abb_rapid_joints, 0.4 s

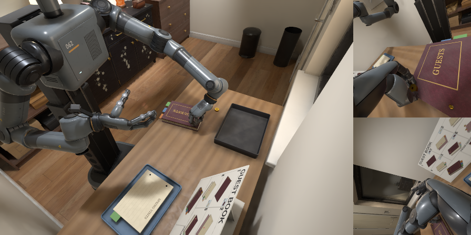R joints -33 22 8 134 -89 34 -127, 429 -171 364, 41 89 21, 87 -31 -38, 96, tips 17 -13 122, 29 106 123, 6 107 125, -18 107 121. L joints 62 21 -64 44 104 -84 -108, 578 79 47, 2 0 -100, 69 72 2, 18, tips 17 -30 123, 25 -65 125, 6 -65 124, -13 -40 67. Torso joints 742. Camera 712 -590 812, -24 64 -73, 95 29 -5
T_ROB_R: MoveAbsJ [-32.8,21.6,7.8,134.0,-89.3,34.0,-127.5], vmax, fine, tool0;
T_ROB_R: g_MoveTo 96.0;
T_ROB_R: Set_thumb [16.8,-12.7,121.9];
T_ROB_R: Set_index [29.1,106.0,123.5];
T_ROB_R: Set_middle [5.6,107.0,124.6];
T_ROB_R: Set_ring [-18.0,106.8,121.1];
T_ROB_L: MoveAbsJ [61.9,20.9,-63.9,44.0,104.1,-84.1,-108.1], vmax, fine, tool0;
T_ROB_L: g_MoveTo 17.9;
T_ROB_L: Set_thumb [16.8,-30.5,123.2];
T_ROB_L: Set_index [25.1,-65.0,124.9];
T_ROB_L: Set_middle [5.6,-64.7,124.2];
T_ROB_L: Set_ring [-13.1,-40.4,66.6];
Set_torso [742.5];

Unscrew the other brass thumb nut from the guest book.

T_ROB_R: MoveAbsJ [-32.8,21.7,7.7,134.2,-89.7,33.8,-127.1], vmax, fine, tool0;
T_ROB_L: MoveAbsJ [57.7,30.2,-64.5,59.3,105.2,-72.4,-89.3], vmax, fine, tool0;
T_ROB_L: g_MoveTo 0.0;
T_ROB_L: Set_thumb [22.8,-70.7,101.9];
T_ROB_L: Set_index [23.1,-39.1,114.6];
T_ROB_L: Set_middle [5.6,-42.1,113.5];
T_ROB_L: Set_ring [-13.2,-40.4,61.6];
